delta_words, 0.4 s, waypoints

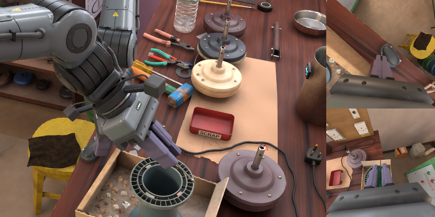R 57 514 461, 69 71 -18, -25 0 -97, 13. L -82 746 676, -15 99 -4, -26 0 96, 4. Camera 782, 6 66 75, 100 -9 0

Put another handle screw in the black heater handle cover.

R right 1 tipaway 0 close 12 L right 1 down 2 tipaway 1 tipright 1 close 4
